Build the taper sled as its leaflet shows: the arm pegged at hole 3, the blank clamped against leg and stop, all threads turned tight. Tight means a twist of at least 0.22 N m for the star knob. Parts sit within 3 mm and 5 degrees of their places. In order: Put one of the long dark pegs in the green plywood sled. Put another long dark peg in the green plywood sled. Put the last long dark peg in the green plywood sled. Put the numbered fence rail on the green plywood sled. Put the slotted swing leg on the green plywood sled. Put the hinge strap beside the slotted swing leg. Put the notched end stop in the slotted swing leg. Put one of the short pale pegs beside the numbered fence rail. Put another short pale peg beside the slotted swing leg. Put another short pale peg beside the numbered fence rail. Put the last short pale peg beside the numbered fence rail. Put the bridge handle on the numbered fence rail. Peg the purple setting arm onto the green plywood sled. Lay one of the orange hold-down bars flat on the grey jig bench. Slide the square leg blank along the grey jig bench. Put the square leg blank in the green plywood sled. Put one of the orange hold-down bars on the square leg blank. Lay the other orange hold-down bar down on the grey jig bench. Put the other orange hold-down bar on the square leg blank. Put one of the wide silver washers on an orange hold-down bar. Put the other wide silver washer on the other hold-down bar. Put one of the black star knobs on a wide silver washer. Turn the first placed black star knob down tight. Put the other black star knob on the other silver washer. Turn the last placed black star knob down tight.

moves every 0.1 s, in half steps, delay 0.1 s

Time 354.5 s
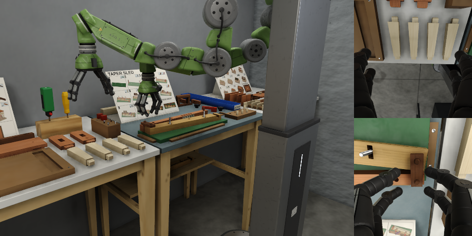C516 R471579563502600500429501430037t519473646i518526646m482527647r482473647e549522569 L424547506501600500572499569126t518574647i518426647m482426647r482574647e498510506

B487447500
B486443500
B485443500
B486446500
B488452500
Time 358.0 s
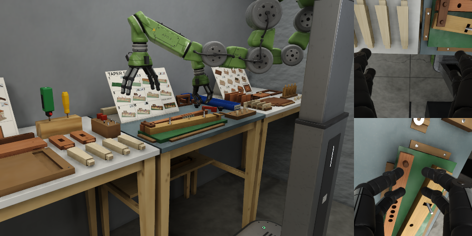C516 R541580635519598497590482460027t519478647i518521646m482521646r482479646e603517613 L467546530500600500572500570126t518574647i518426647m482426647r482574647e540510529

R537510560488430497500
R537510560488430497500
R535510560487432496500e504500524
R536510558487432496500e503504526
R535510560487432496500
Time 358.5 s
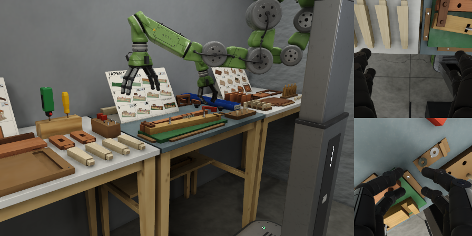C516 R550584652523597498594478526027t519478647i518521646m482521646r482479646e605515620 L467547530500600500572500570126t518574647i518426647m482426647r482574647e540510529

R537510560485432494500
R537512558485432494500
R536510558485430496500
R534510557485432496500
R533512553487438494500
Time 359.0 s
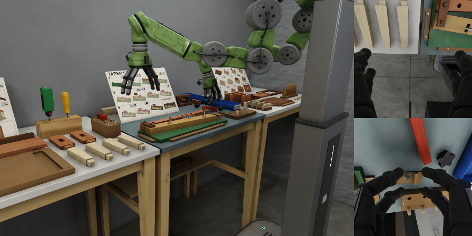C516 R560587669529596501557482580027t519478647i518521646m482521646r482479646e606512627 L467546530500600500572500570126t518574647i518426647m482426647r482574647e540510529

R525518538491456495500
R515522521494474498500
R508514509
hold
hold
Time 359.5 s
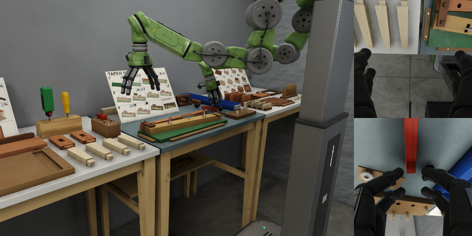C516 R564592676531595503531487594027t519478647i518521646m482521646r482479646e606511631 L467546530500600500572500570126t518574647i518426647m482426647r482574647e539510529

R502498499500500500500
Re507542496
Re508544494
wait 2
R504498501
R506498502
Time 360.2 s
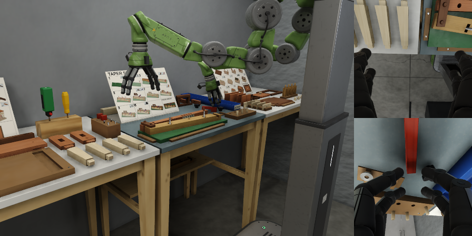C516 R564592676531595503531487594027t519478647i518521646m482521646r482479646e606511631 L467546530500600500572500570126t518574647i518426647m482426647r482574647e539510529

hold
hold
hold
R501516498
R499530498
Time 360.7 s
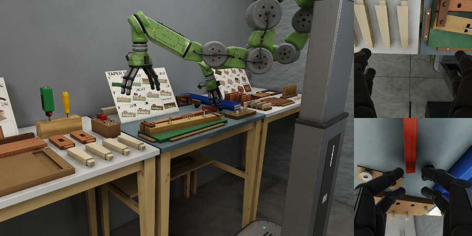C516 R564592677531595503531487594027t519478647i518521646m482521646r482479646e606511631 L467546530500600500572500570126t518574647i518426647m482426647r482574647e539510529

R501532498
R502528499
R504516499
Re510536493
Re510534493
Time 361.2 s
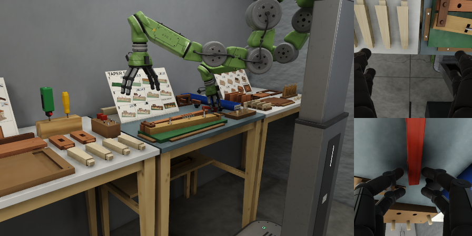C516 R563599676531595503531487594027t519478647i518521646m482521646r482479646e605515632 L467546530500600500572500570126t518574647i518426647m482426647r482574647e539510529

R504500499
Re505524495
Re505524497
hold
hold
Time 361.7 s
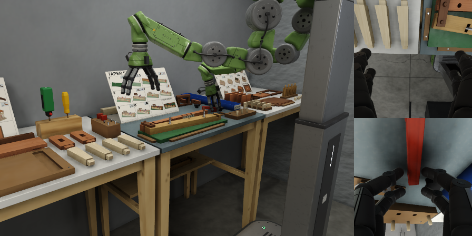C516 R564599676531595503531487594027t519478647i518521646m482521646r482479646e606519631 L467547530501600500572500570126t518574647i518426647m482426647r482574647e539510529

Rt500503500i500498500m500498500r500502500
Rt500506500i500495500m500493500r500507500
Rm500491500r500509500
Rt500506500i500495500m500496500r500504500
Rt500505500i500495500m500496500r500504500
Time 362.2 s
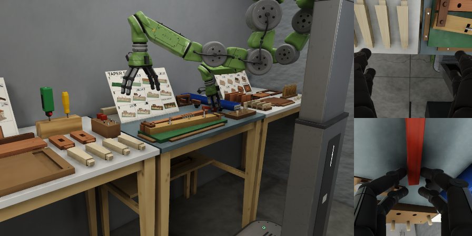C516 R564599676531595503531487594017t519484647i518517646m482515646r482485646e606519631 L467546530500600500572500570126t518574647i518426647m482426647r482574647e539510529

Rt500501500i500495500
Rt500509496i500487495m500488495r500512495
Rt500518491i500475487m500477488r500523488
Rt500521489i500473485m500476486r500524486
Rt500518491i500476488m500484492r500516492
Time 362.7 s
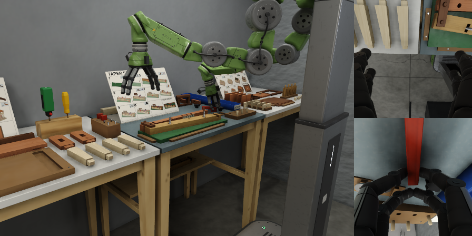C516 R564599676531595503531487594012t519486647i518514646m482506643r482494643e606519631 L467546530500600500572500570126t518574647i518426647m482426647r482574647e539510529

hold
Rt500518492
Rm500484492r500516492
R502496499t500517492i500477489m500485492r500515492
R502482499i500478490m500486493r500514493
R503464497t500516493i500479491
